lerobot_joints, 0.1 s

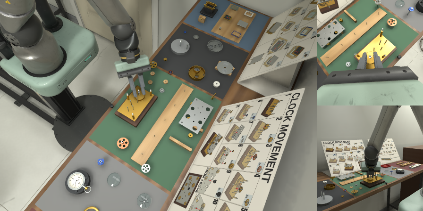R joints -13 21 18 140 -85 41 -34, 430 71 911, 47 -39 -79, -64 -77 0, 20. Torso joints 516. Base. Camera 693 -234 1586, -23 39 -89, 85 53 1
{"j1.pos": -12.7, "j2.pos": 20.6, "j3.pos": 17.9, "j4.pos": 139.6, "j5.pos": -85.2, "j6.pos": 41.2, "j7.pos": -33.9, "grip.pos": 18, "t1.pos": 515.7, "forward.pos": 0.0, "left.pos": 0.0, "turn_left.pos": 0.0}

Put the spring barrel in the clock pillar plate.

{"j1.pos": -12.7, "j2.pos": 20.6, "j3.pos": 17.9, "j4.pos": 139.6, "j5.pos": -85.3, "j6.pos": 41.2, "j7.pos": -33.9, "grip.pos": 19, "t1.pos": 515.7, "forward.pos": -0.2, "left.pos": 0.0, "turn_left.pos": 0.0}
